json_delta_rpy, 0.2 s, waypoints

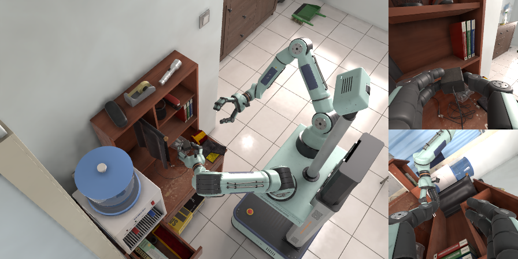R 540 66 1055, 22 98 3, 56 -15 82, 62, tips 0 -46 176, 15 39 178, -15 39 178. L 608 280 903, 84 -45 -31, -50 -86 -10, 39, tips 0 31 176, 15 -29 177, -15 -32 178. Camera -78 971 2614, 36 -40 -84, -76 -65 -2

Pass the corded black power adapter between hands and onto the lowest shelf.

{"right": {"position": {"x": 7.3, "y": 20.9, "z": 3.7}, "rotation": {"roll": -1.9, "pitch": -8.8, "yaw": 1.2}, "grip": 0.42, "thumb": {"thumb_x": 0.0, "thumb_y": 0.4, "thumb_z": 0.0}, "index": {"index_x": 0.0, "index_y": 2.5, "index_z": 0.3}, "middle": {"middle_x": 0.0, "middle_y": 2.5, "middle_z": 0.3}}, "left": {"position": {"x": -10.9, "y": -7.7, "z": 45.9}, "rotation": {"roll": 0.0, "pitch": 0.0, "yaw": -7.3}, "grip": 0.16, "thumb": {"thumb_x": 0.0, "thumb_y": -24.3, "thumb_z": -8.8}, "index": {"index_x": 0.0, "index_y": 17.0, "index_z": -5.2}, "middle": {"middle_x": 0.0, "middle_y": 20.3, "middle_z": -6.0}}}
